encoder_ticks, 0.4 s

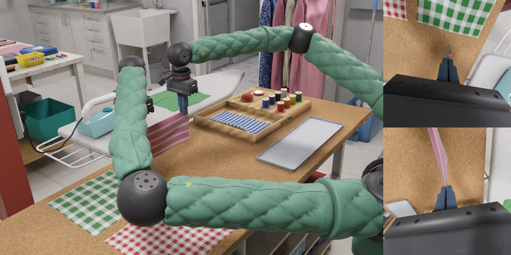R joints 116 17 -101 84 -66 90 -22, 809 72 165, 0 0 -100, 100 -7 0, 2. L joints 103 46 -82 92 99 -106 -46, 822 283 165, 0 0 -100, 100 -6 0, 2. Torso joints 444. Base. Camera -46 1071 706, 58 -70 -42, -79 -61 -5
3362,2242,903,3000,1297,3071,1799,2,3216,2574,1110,3093,3176,842,1524,2,444,0,0,2048

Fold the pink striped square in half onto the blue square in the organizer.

3374,2274,896,3040,1303,3068,1867,5,3218,2546,1107,3080,3179,847,1472,0,445,0,0,2048
